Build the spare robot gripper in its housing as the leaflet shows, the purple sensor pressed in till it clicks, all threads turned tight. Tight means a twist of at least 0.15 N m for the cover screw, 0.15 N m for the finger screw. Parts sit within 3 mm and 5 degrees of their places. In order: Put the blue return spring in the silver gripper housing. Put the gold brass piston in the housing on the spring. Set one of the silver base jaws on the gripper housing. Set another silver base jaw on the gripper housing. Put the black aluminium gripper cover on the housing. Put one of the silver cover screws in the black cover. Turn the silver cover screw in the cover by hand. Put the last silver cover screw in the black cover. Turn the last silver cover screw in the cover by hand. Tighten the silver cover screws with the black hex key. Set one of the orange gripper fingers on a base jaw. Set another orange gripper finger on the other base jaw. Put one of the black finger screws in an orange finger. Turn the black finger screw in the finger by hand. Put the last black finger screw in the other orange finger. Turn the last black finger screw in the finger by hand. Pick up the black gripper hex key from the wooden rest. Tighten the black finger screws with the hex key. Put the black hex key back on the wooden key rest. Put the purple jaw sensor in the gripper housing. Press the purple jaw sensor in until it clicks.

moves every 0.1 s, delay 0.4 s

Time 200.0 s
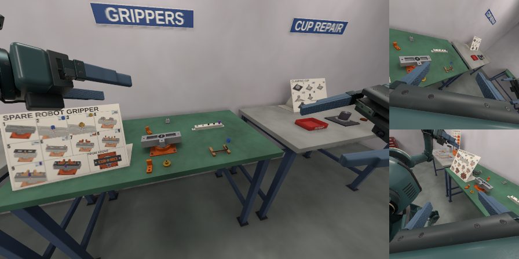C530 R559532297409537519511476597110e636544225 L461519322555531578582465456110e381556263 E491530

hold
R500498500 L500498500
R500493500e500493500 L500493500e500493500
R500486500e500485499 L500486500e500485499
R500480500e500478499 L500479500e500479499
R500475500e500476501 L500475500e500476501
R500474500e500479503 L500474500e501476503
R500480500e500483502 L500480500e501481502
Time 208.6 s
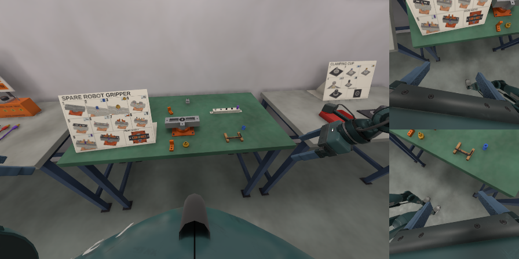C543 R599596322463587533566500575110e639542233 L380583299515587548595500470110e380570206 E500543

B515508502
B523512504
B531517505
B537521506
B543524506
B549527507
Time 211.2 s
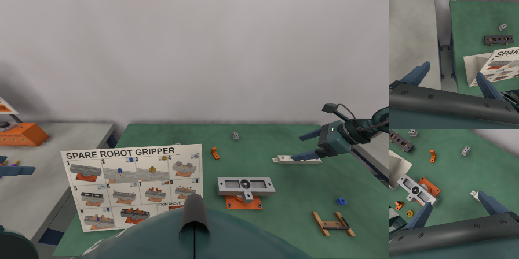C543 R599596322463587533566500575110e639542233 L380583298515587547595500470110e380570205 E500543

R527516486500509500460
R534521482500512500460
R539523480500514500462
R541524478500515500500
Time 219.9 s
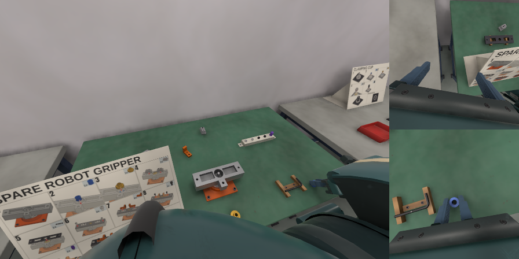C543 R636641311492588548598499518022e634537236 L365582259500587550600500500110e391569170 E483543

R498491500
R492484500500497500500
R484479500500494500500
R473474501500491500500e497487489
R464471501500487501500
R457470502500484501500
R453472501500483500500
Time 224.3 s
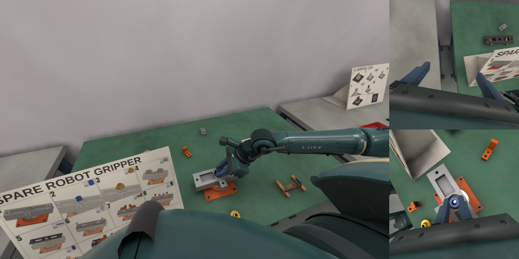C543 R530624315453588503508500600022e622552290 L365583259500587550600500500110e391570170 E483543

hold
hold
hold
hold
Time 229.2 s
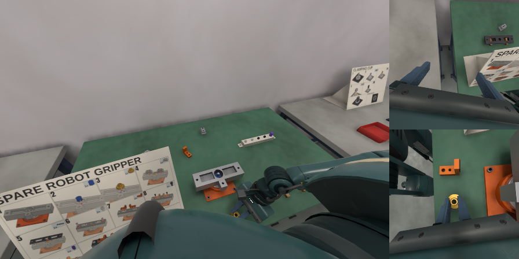C543 R543641281460590481457500591017e627552282 L365583259500587550600500500110e391570170 E483543

R493458518500503499500
R491459523500506500500
R489465527500510501500
R487475532500514500500
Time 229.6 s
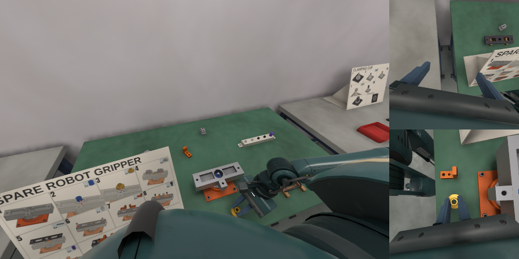C543 R542629285461590481458500591017e629548279 L365583259500587550600500500110e391570170 E483543

R485484536500516500500
R484494538500518501500
R485502537500518501500
R488508531500516500500
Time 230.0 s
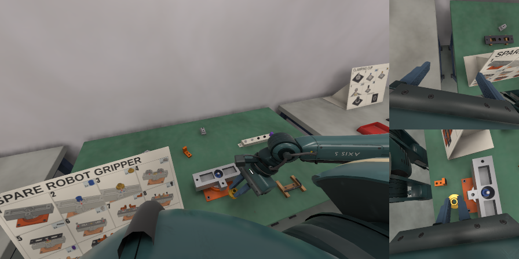C543 R537614296458590487471500596017e628546281 L365583259500587550600500500110e391570170 E483543

R491511522500514500500e492503514
R495511512500511500500e495502508
R499509506501507500500
R500506501500503500500
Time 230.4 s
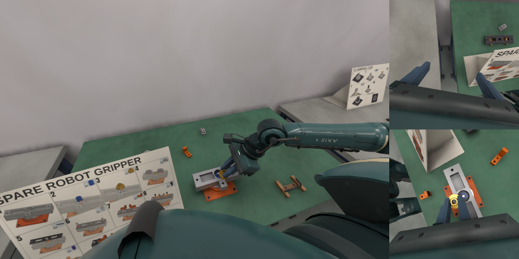C543 R531614311456590498496501600017e624549289 L365583259500587550600500500110e391570170 E483543

hold
hold
R500500499
hold
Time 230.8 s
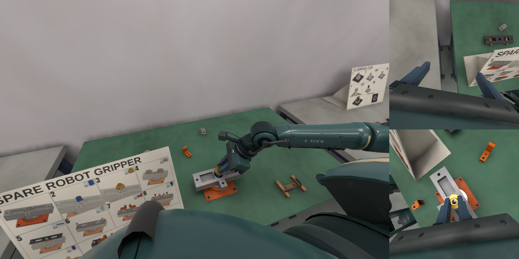C543 R530618315456590503508500600017e622550291 L365583259500587550600500500110e391570170 E483543

hold
R500501500
R500502500501500500500
R500503499
R500505499
R500507500
R500507500
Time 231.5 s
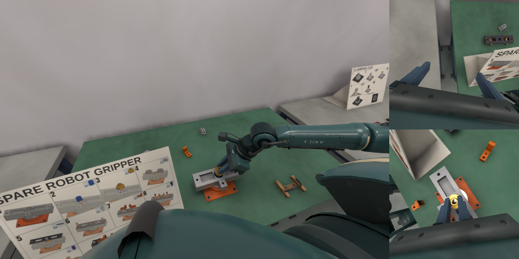C543 R530618315456590503508501600017e622550291 L365583259500587550600500500110e391570170 E483543

R500507500
R500507500
R500507500
R500506500
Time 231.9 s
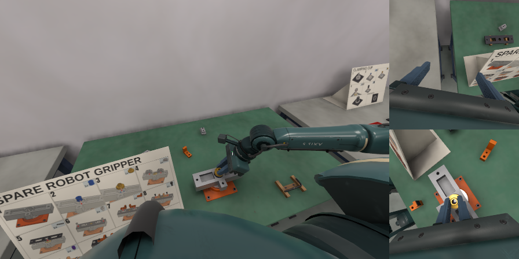C543 R530621315456590504508500600017e622551291 L365583259500587550600500500110e391570170 E483543

R500504500
hold
hold
hold
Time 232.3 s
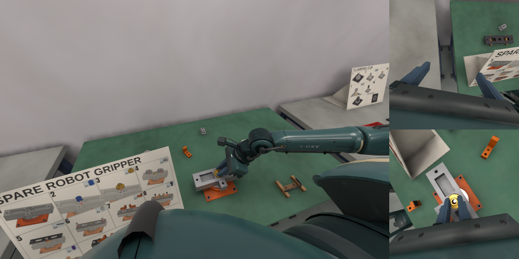C543 R530624315457590504508500600017e621552292 L365583259500587550600500500110e391570170 E483543

R500500500500500500513
hold
hold
hold
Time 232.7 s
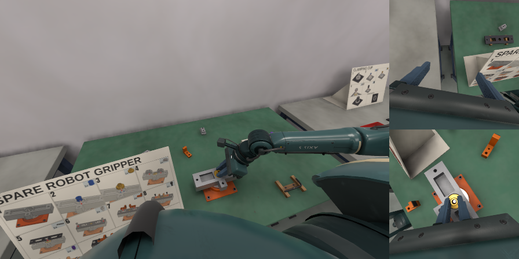C543 R530625315457590504508500600017e621553292 L365583259500587550600500500110e391570170 E483543

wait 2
R500496500
R500491500500500500503
R500487504500502500500
R499485509500504500500
R497487517500507501500
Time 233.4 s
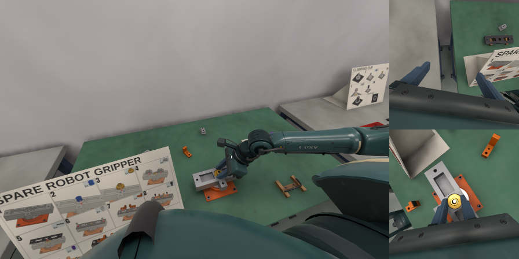C543 R530625315457590504508500600030e621553292 L365583259500587550600500500110e391570170 E483543

R496491525500510501503
R495497533500514501500
R494502540500517502500
R494505542501518502500e488503515
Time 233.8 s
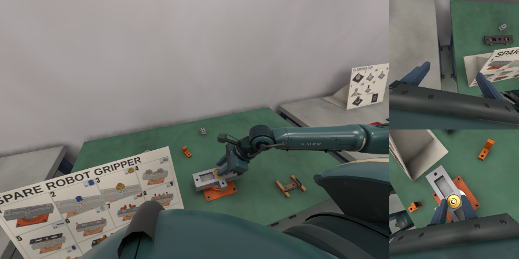C543 R529619317456590506512500599033e622551292 L365583259500587550600500500110e391570170 E483543

R494505542501518502500
R494505542501518502500
R494506542501518502503
R495505543501518502500
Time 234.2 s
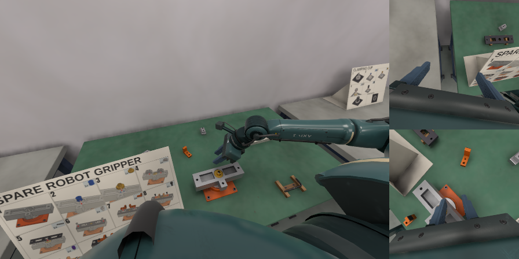C543 R527618332457589515534500594036e617553297 L365583259500587550600500500110e391570170 E483543

R495505542501518501500
R495505542502518501500
R495505542502519501500
R495506542501519501500e477506516
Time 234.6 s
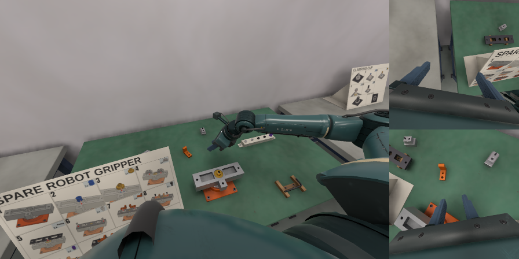C543 R525620349460588526555500584039e612555302 L365583259500587550600500500110e392570170 E483543

R495505542502518501500
R495505542502518501500
R496506540502518501500
R497508538502518501500
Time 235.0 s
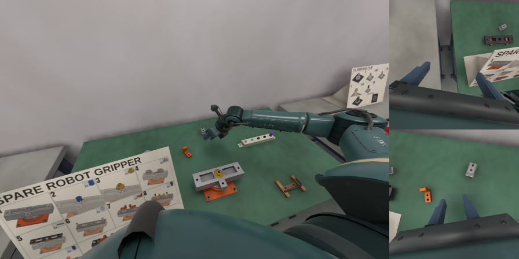C543 R523623369468586539578500563039e601560311 L365583259500587550600500500110e391570170 E483543

R497511533502517501500
R498513525502515500500
R499513517501513500500
R500512509501509500500
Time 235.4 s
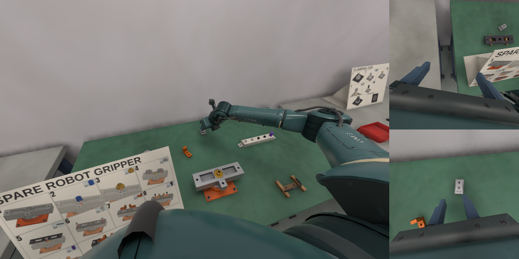C543 R521625385477585548590500543039e592562316 L365583259500587550600500500110e391570170 E483543

R500510504501506500500
hold
R500502500
hold
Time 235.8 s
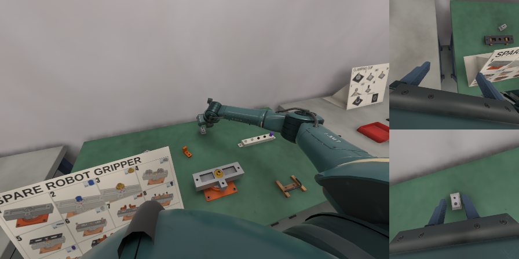C543 R520630397489584554598500520039e580567319 L365583259500587550600500500110e391570170 E483543

hold
R500502499500499500500
R499505499
R499508499501498500500
R498511499501497500500
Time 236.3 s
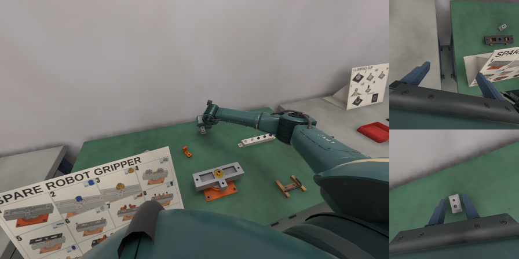C543 R521633398491583555599500516039e579568319 L365583259500587550600500500110e391570170 E483543

R499513499
R499512499500499500500
R500509499
R500505500
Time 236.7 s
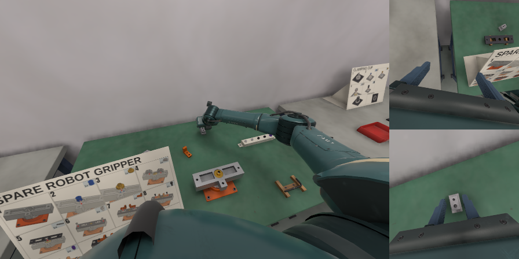C543 R520635397490583555598500518039e579569319 L365583259500587550600500500110e391570170 E483543

R500503500
hold
hold
R500500500500500500461
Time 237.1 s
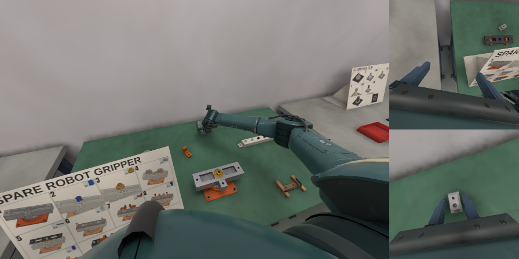C543 R520640397489583555598500520039e577571318 L365583259500587550600500500110e391570170 E483543

hold
hold
hold
hold
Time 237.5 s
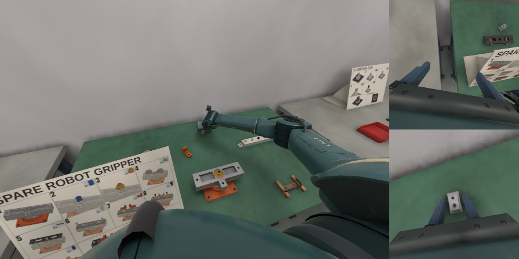C543 R520640397489583555598500520038e577572318 L365583259500587550600500500110e391570170 E483543

hold
hold
hold
R500496500
